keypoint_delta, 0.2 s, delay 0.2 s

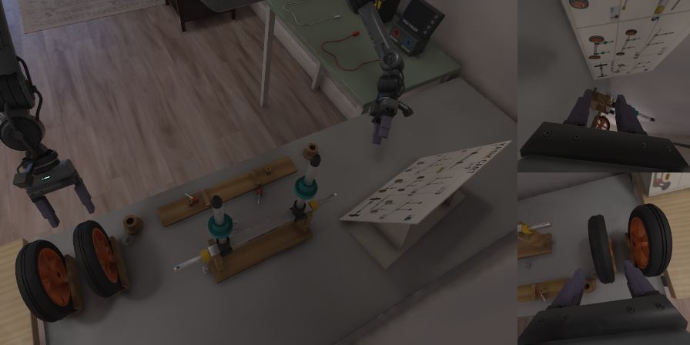R -412 675 301, 27 81 -52, -89 1 -45, 70. L 438 768 639, -27 27 -93, 0 -96 -28, 44. Base. Camera 885, 4 84 54, 100 -4 0

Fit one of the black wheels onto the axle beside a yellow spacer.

R501506496498501499499498498 L500500500 B500500500
